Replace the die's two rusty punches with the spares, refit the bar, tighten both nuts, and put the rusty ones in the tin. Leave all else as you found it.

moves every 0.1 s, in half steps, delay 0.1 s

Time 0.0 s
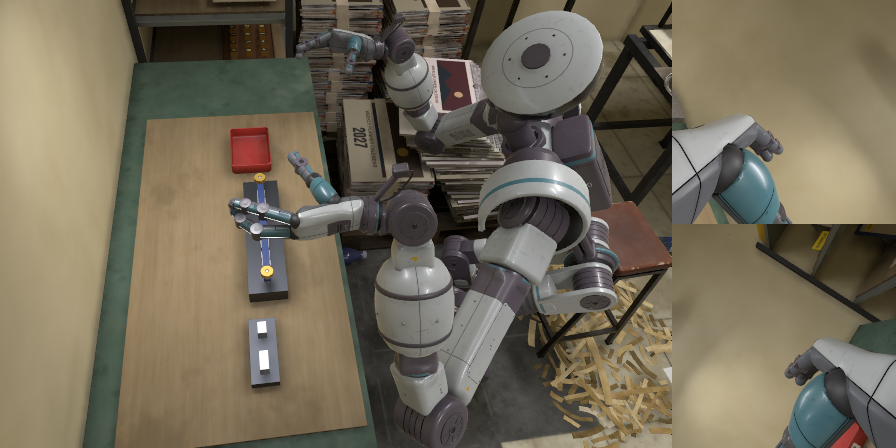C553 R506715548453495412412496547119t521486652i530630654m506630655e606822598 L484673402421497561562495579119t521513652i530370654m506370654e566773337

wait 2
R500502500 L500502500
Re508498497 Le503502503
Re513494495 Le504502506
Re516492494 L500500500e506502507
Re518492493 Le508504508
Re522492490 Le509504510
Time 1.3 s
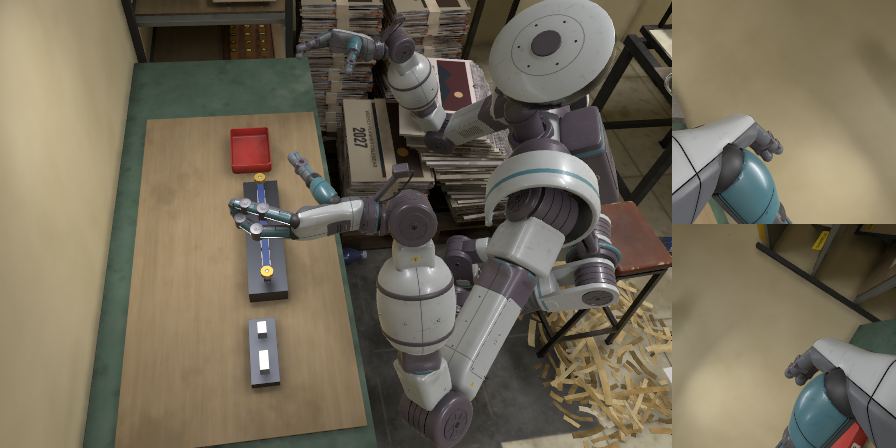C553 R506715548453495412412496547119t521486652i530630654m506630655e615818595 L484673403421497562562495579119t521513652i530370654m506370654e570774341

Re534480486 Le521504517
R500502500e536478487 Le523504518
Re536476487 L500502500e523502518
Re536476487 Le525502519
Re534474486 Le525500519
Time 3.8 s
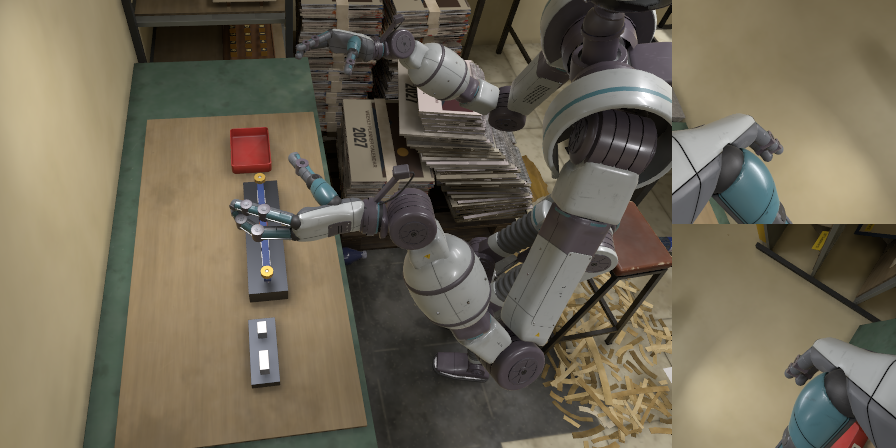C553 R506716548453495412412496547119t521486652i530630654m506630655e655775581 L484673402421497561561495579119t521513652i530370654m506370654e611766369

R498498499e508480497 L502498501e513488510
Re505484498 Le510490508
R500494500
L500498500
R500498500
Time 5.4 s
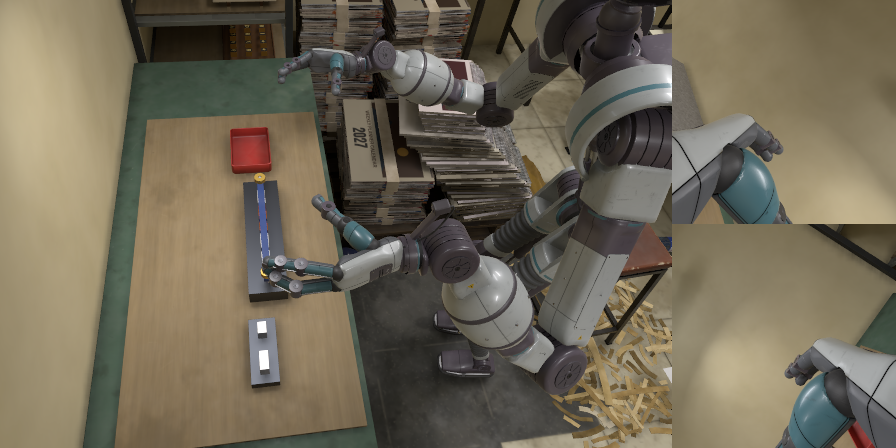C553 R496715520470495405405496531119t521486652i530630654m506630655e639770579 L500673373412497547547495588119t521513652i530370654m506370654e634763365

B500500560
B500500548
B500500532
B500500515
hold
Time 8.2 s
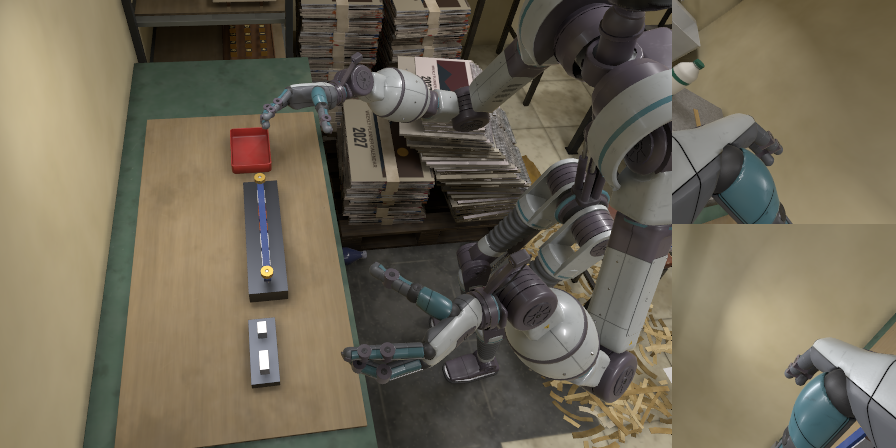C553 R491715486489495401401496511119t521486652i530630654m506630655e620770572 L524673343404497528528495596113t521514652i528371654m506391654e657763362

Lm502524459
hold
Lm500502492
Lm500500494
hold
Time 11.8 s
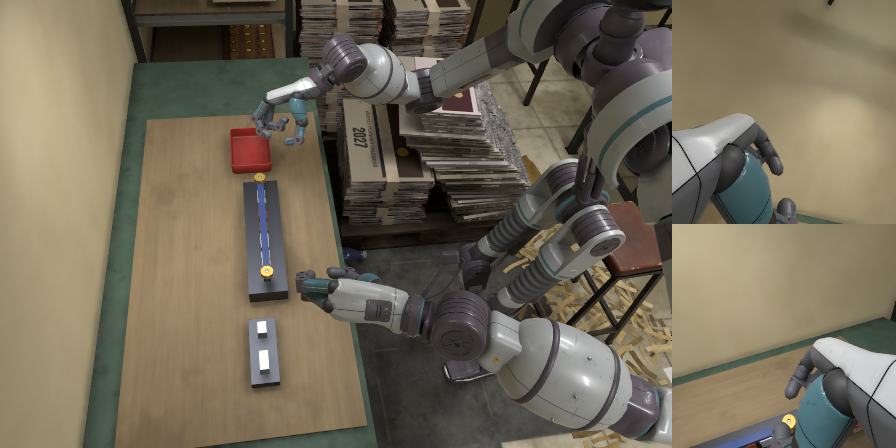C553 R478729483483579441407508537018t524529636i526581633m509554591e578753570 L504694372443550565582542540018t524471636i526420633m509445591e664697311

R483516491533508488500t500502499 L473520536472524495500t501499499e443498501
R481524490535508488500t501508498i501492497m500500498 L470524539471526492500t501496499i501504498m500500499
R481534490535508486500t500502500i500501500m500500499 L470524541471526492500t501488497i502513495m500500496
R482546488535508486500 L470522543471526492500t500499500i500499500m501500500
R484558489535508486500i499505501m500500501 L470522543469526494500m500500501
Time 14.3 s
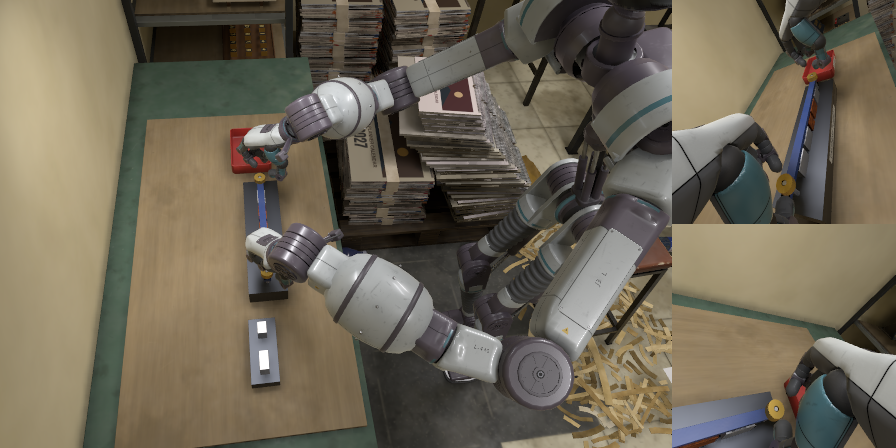C553 R471752481500600500416500554020t524530633i525587635m509554593e557741552 L480752409500600500569500428020t524470633i525413635m508445592e596712338

hold
R493508503 L493504503
R487516506 L489508506500502500500
R484534507 L484520509
R484544507t500502500i500499500 L482530511t500498500i500501500
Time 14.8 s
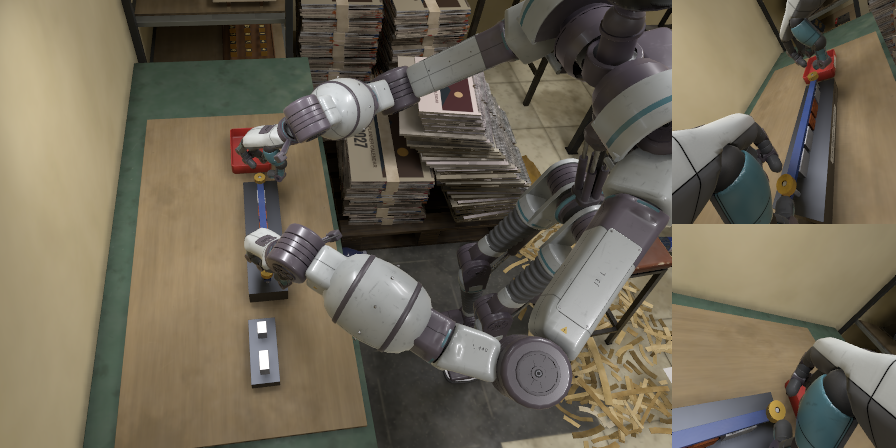C553 R470754481500600500416500554020t524530633i525587635m509554593e557741552 L479753410500600500569500427020t524470633i525413635m508445592e595713339

R491542504t500505500i501495500 L488532508t500495500i500505500
R496530501t500508500i501492500 L496522501500502502500t500491500i501508501
R500514500500502502500t500510500i501490500 Lt500490500i501510501
Rt500502499i500498499m500500499e501498506 L500504500t500498498i500502498m500500499
Rt501508496i501494496m500500496 L500504502t501492496i501507495m500500496
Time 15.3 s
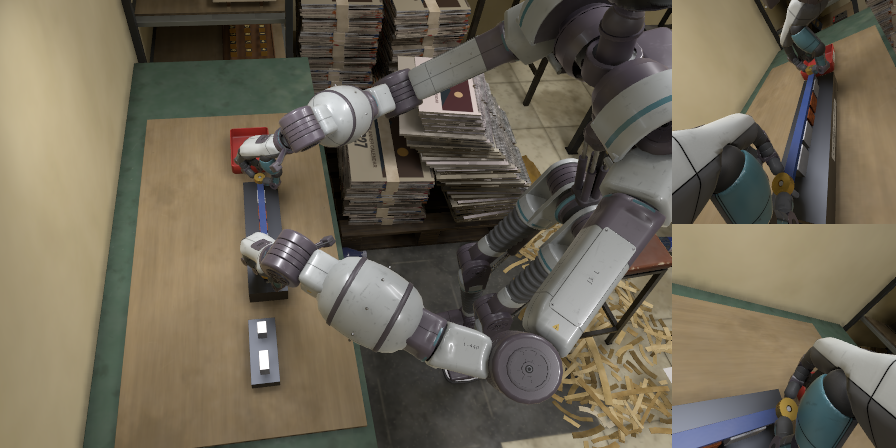C553 R468762482500600500416500554011t524535634i526580635m509554593e559743553 L477759411499600500568500426011t524464634i526420636m508445592e594715341

Rt502515492i503486491 Lt502485492i503515490
Rt502518492i503485492m500500496 Lt502482492i503516491m500500496
Rt502521491i503482492m500500496 Lt503480492i504519492m500500496
R498498502500486500500t502522491m500500496 L500500502500486500500t503480492m500500496
R498500502500460500500m500500496 L500500502500460500500m500500496
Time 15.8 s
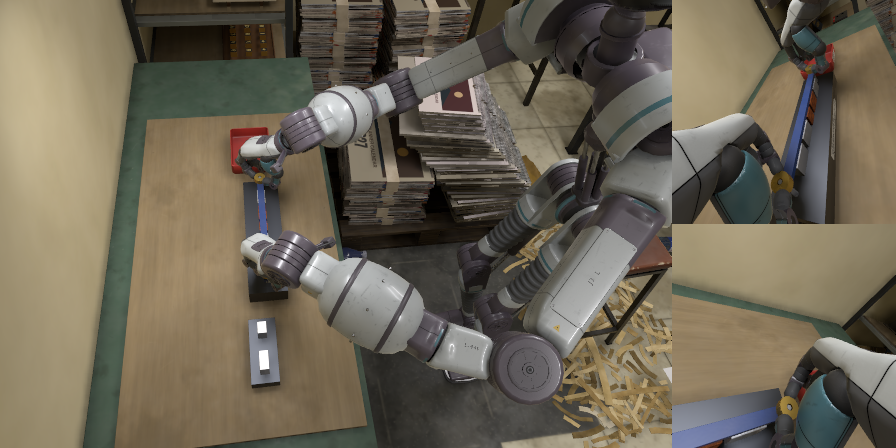C553 R468762482500600500416500554010t525536632i526578633m509555588e559743553 L477759411499600500568500427009t524463632i527421633m508445587e594715341

R498500502498436500500m500500496 L501502504500436500500t503480491m500500496e522528500
R496500501498418500500t502522490i504482491m500500496 L501502506500420500500m500500496e525574531
R496500501498408500500 L501502504500410500500e520594557
R496500501498402500500m500500497 L501502504498402500500t505479490i500518490m500499497
R496500499498398498500 L499502506498398500500
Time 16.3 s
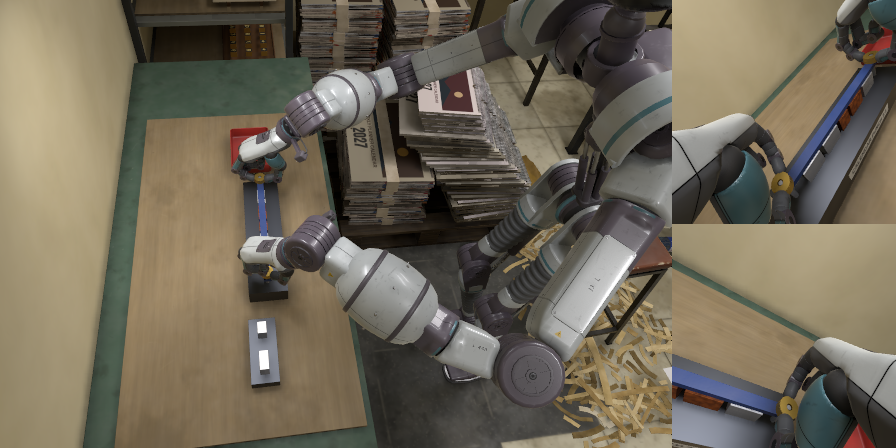C553 R467762482499600501400499500009t524537633i528578634m509555582e562739570 L477759410500600501597501475009t522463633i530422635m508445581e600727346

R496500499498400498500m500501498 L499502506498400500500
R496500499498404500500e484448544 L497502504498404500500
R496500497498412500500t501512495i500489495e474444530 L497502504496412497500t503488495i502511495
R496500497498424498500t500501500i500499500m500499501 L497500504496426497500t500499500i500501500
R496500497498446498500t499500500i501500500 L497500504496446497500t500501500i500499500
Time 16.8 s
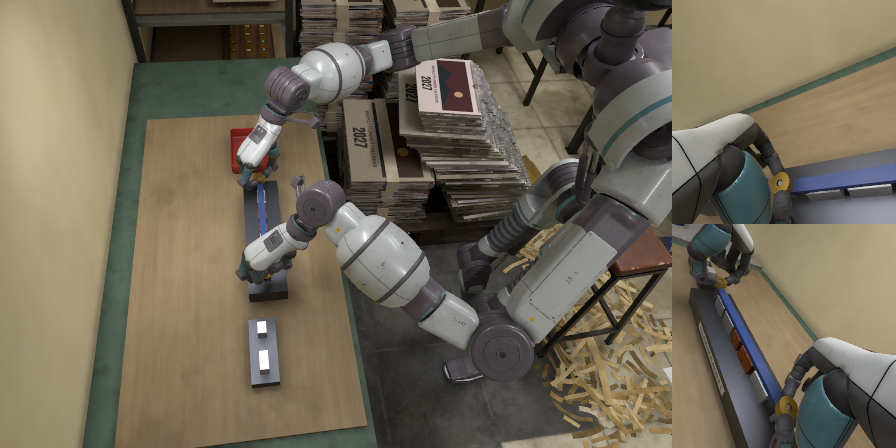C553 R467762482499600501434500425009t525537633i529578635m509556579e559726584 L478759410499600502582500557010t523463633i526422635m508444579e593739363

R496500497498472498500t500499500i501501500 L500502502498472500500
Rt500499500 L500502500498490500500t500501500i500499500
Ri499501500 Lt500501500i500499500
Rt499495501i499504499 Lt500505501i499496500
Rt499494501i498506500m500500506 Lt501506501i499494500m500501506
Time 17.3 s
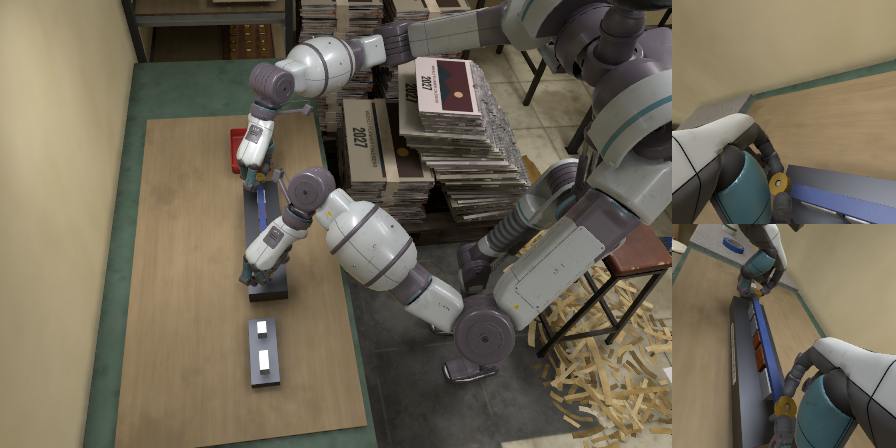C553 R466762482500600500455500411012t525535633i530580635m509554580e556723583 L478759411499600501566500575013t522465633i526419635m508444579e589740371

Rt499494500i497505500m500500507 Lt501505500m500500507
R500500500500510500500t499498499i497502501m500499509e508512500 L500500500500512500500t502501499i500498500m500500507
R502500500500544500500t500501499m500500507e530554483 L500498500500546500500m500500507
R504502501500576500500m500500505e544578470 L501500496500578498500t501499500m500501506
R504500499500592500500m500501503 L501498492500594500500m500501505
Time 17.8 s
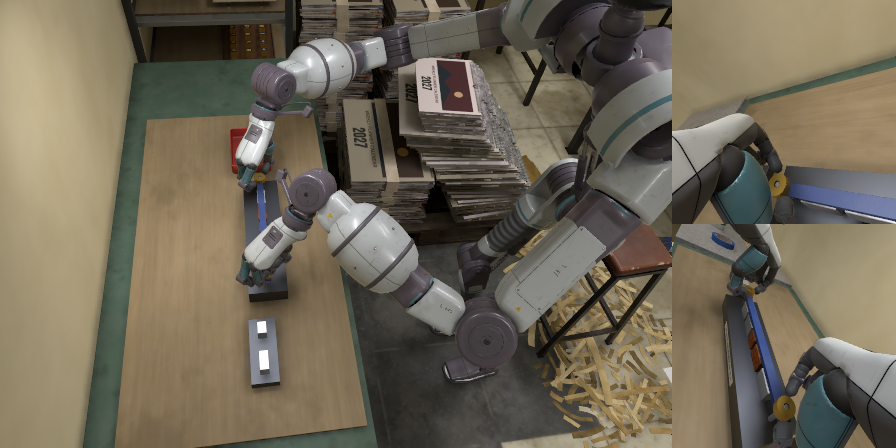C553 R466762482500600500444500417020t524529633i526586635m509554590e558727582 L477759411500600500575500566020t524470633i525414635m508445587e591739367

R502494498502596502500 L501496494504600501500
R502500500502596500500 L500498498504600501500e534456425
R500504502502594500500 L496500497504596501500m500500501
R500500502502592500500t500502500i500498500 L494498497504592501500t500498500i500501500
R502500498502588500500t500505500i500495500 L496498497504588501500t500495500i500505500e493448462
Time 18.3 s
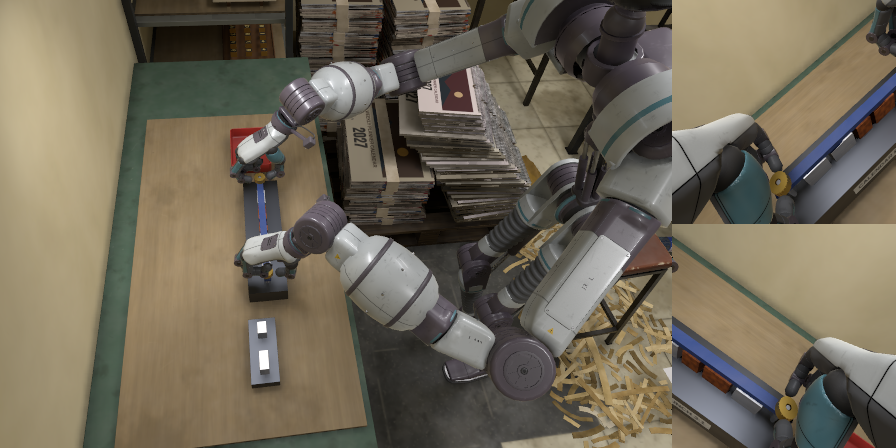C553 R467762482501600499401501486019t524530633i526586635m509555592e564741570 L478759410500600498599500486019t524470633i525414635m508446592e599730348

R502500498504584501500i500495500 L498498498504586501500
R502500498504574501500t501500500i500495500 L496496497504576499500i501505500
R502500498504550501500t501499500i500499500 L496500501504552499500t500498500i500502500
R502500500504526501500t501504498i501496498m500500498 L497500504504526499500i500501500
Rt501512496i502490495m500499496 Li500499500
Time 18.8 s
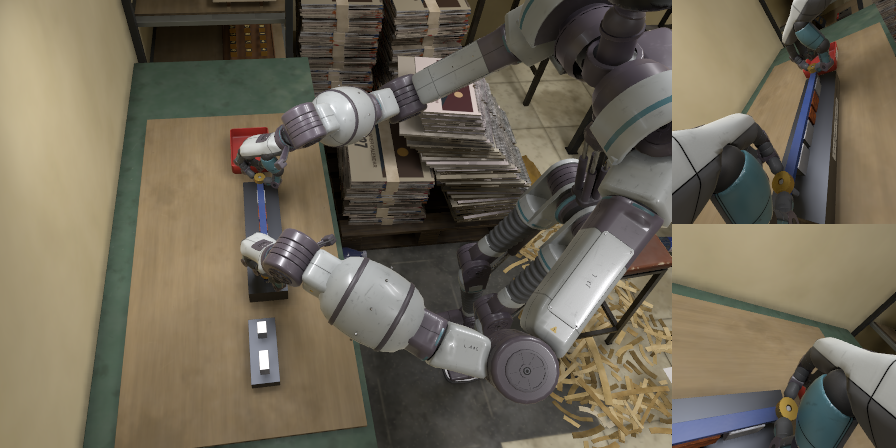C553 R468762482500600499413501550014t524532633i526580635m509555592e563747551 L477759410499600500567500426012t524465633i526419635m508446593e595720345

R500498500502486500500t501517494i503485493 L500500502500486500500t500498498i501505498m500500499e507516505
R498498500500448500500m500500496 L499500504500450500500t501491496i502511496m500500496e526558525
R498498502500420500500t501515494i502485494m500500496 L502500502500420500500t502486494i503516493e537586544
R498500502500406500500m500500496 L502500502498406500500i502513494m500500496
R498500502498404500500i503485493m500500496 L502500502498404500500t502484494i502514494m500500496e515554541
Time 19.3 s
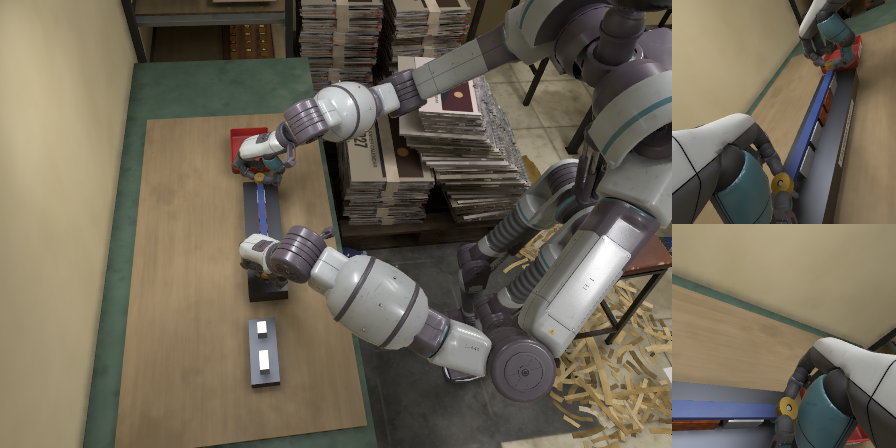C553 R467762482500600501403500525009t524536633i526578635m509554587e563745559 L477759410500600501585500447010t523464632i527422634m508446590e598730349

R498500500498402500500t501515494m500500496 L502500502498402502500t503484494m500500496
R498500500498402500500 L502500502498400502500m500500496
R498500500498402500500m500500497 L500500502496402499500m500500496
R498502500496404497500 L498500502496404499500
R498502498496408497500t501513494i502486493m500501498e468448520 L498500502496406499500t502486494i502513494m500500497e452520585
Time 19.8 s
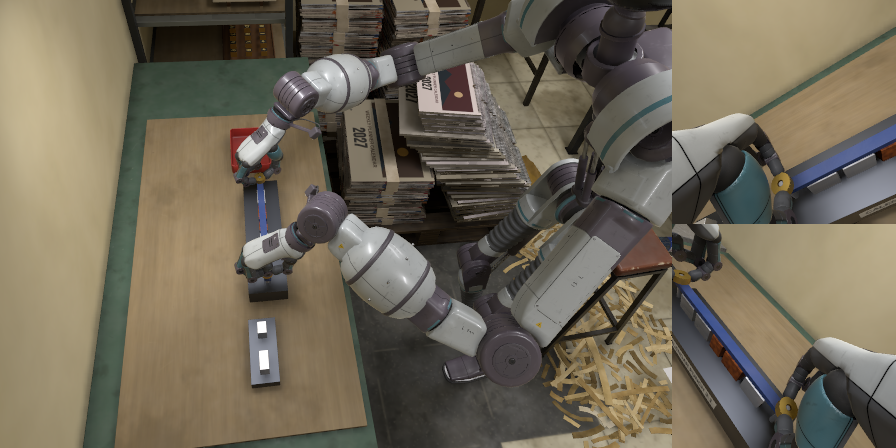C553 R467762482499600502418500442009t525536633i527578635m509554581e563736578 L478759410500600502595500531009t524464633i526422635m508446584e598742363

R498500498498428498500t500506498i501493497m500501500 L498498502496428499500t501493498i501506498m500500499
R496500497498458500500t500499500i501500500m500500501 L498498502496458499500t501500500i500499500m500500502
R498500498498506498500i500501500e509522485 L498500500498506498500t501500500
R500500500498556498500m500499501e538566469 L498500498500556498500t501501500i500499500
R502504500500588498500t500499500i500501500e547576464 L499500494500586500500i500500499
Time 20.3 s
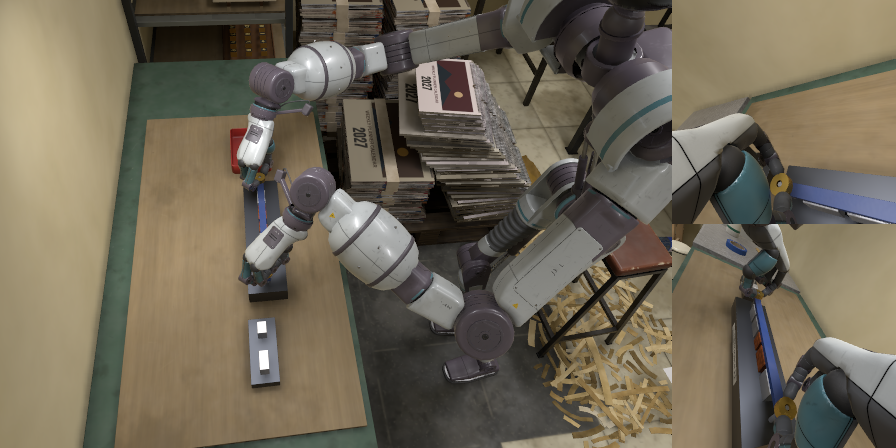C553 R466762482500600500448500414012t525535633i527579635m509554581e561734577 L478759410500600500575500566011t523465633i526420635m508446584e594745372

R502502500500600500500t500498500i500502500 L501498494500598500500t500503500i500499500
R502500500502602500500t500493502i499506500m500500502 L499500496502600500500t499506501i499494499m500500501
R502500500502602500500t500494501i499507500m500500506 L498500500504600501500t500505500i499493500m500500505
R500500500502602500500t499500499i499500500m500500511 L498500500504600501500t501499500i500499500m500500509
R502502498502600500500t499507499i500495500 L496498499504598501500t501494499i501504500
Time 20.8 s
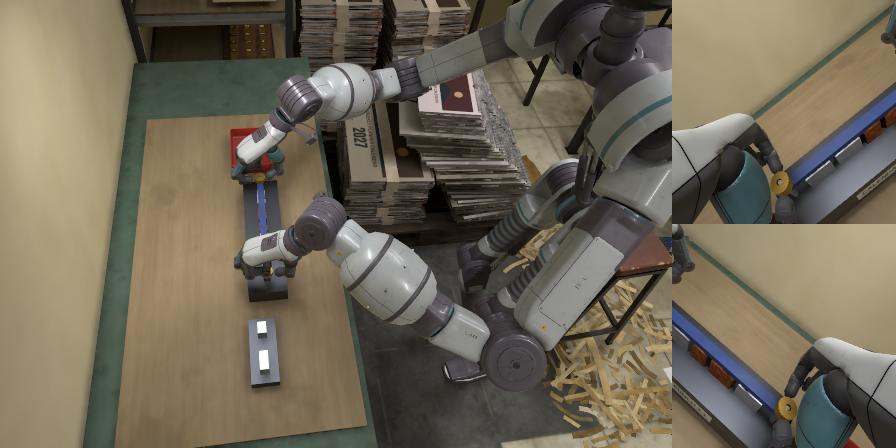C553 R467762482501600499403501476020t525529635i526585635m509554583e566745568 L478759410501600498600499493019t523470634i525415635m508446585e600738356

R502500498502596500500t500506499i500495500 L496498497504594501500i500504500e480450468
R502500498504584501500t500505500i500495500 L496498499506584501500t500495500i500504501e469440470
R502500498504558501500t501501499i500498499 L496498499504558499500t500498500i500499500
R502500498504532501500t501506497i501494497m500500497 L498498500502530498500
Rt502512494i502489494m500499496 L501502504t500499500i500500499
